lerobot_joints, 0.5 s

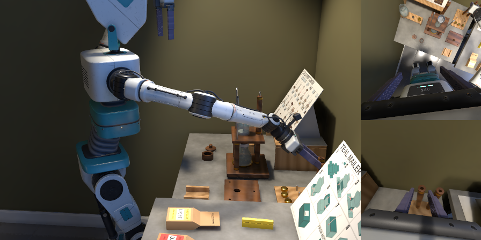R joints 80 49 -105 53 49 -33 -113, 714 -564 886, 67 -37 -64, -49 -87 0, 46. L joints 156 5 -104 67 -26 110 -114, 302 4 1351, 0 0 -100, 0 -100 0, 128. Torso joints 382. Base. Camera -253 -1577 1555, 34 88 -34, 93 -37 -3
{"right_j1.pos": 79.7, "right_j2.pos": 49.3, "right_j3.pos": -104.9, "right_j4.pos": 53.3, "right_j5.pos": 49.2, "right_j6.pos": -32.7, "right_j7.pos": -113.1, "right_grip.pos": 36, "left_j1.pos": 156.2, "left_j2.pos": 5.4, "left_j3.pos": -103.6, "left_j4.pos": 66.9, "left_j5.pos": -26.2, "left_j6.pos": 110.1, "left_j7.pos": -114.5, "left_grip.pos": 100, "t1.pos": 382.3, "forward.pos": 0.0, "left.pos": 0.0, "turn_left.pos": 0.0}

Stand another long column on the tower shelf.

{"right_j1.pos": 78.3, "right_j2.pos": 47.4, "right_j3.pos": -104.9, "right_j4.pos": 49.4, "right_j5.pos": 49.9, "right_j6.pos": -30.3, "right_j7.pos": -114.4, "right_grip.pos": 10, "left_j1.pos": 156.1, "left_j2.pos": 5.3, "left_j3.pos": -103.6, "left_j4.pos": 66.9, "left_j5.pos": -26.2, "left_j6.pos": 110.2, "left_j7.pos": -114.5, "left_grip.pos": 100, "t1.pos": 382.3, "forward.pos": 0.2, "left.pos": 0.0, "turn_left.pos": 0.0}
